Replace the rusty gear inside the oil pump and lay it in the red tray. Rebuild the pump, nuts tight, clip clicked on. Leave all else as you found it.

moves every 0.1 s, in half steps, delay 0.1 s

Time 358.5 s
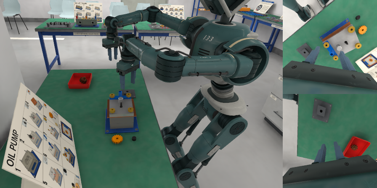C532 R462610532500600500419500441027e521551576 L488615454500600501450500413064e524559387

L486522422500396497500
L485530421499392498500
L486534422500392500500
L485534421500390500500e526510454
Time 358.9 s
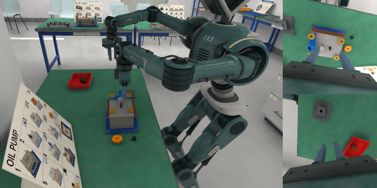C532 R462610532500600500419500441027e521551576 L484620437500600500527500404064e529562376

L485534421500390500500e524506461
L485532421500390500500e526512459
L486534422502390499500e524516464
L486540422502392499500
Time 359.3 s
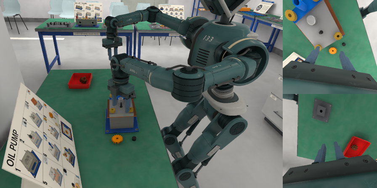C532 R462610532500600500419500441027e521550576 L481628420500600500589500455064e535564367

L488556431499404498500
L489566444499422498500
L494578465500452500500
L498580486e501534504
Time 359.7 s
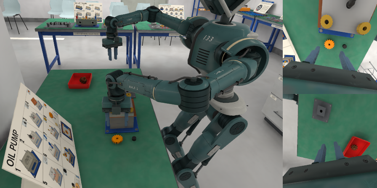C532 R462610532500600500419500441027e521551576 L479644408501600500599499513064e538571364

L499562498e497522508
L500538503
L500518500
hold
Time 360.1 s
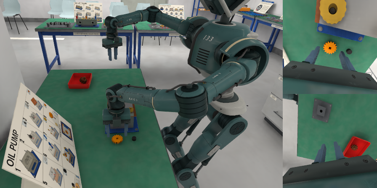C532 R462610532500600500419500441027e521551576 L479652408500600500599500512064e538575365

hold
hold
L500512503
L501526504
L503534503
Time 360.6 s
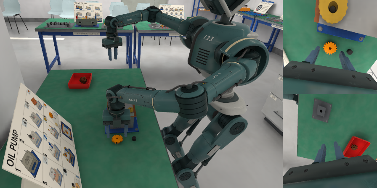C532 R462610532500600500419500441027e521551576 L479654408500600500599500512064e537577366

L500530500
L500518500
hold
hold
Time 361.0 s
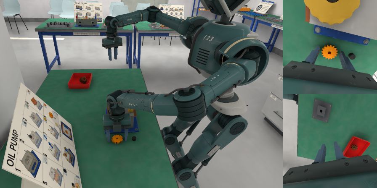C532 R462610532500600500419500441027e521551576 L479659408500600500599500512064e537579367

L500500500500498500460
L499500498500498500460
L499500498500500500460
L500500500500500500460
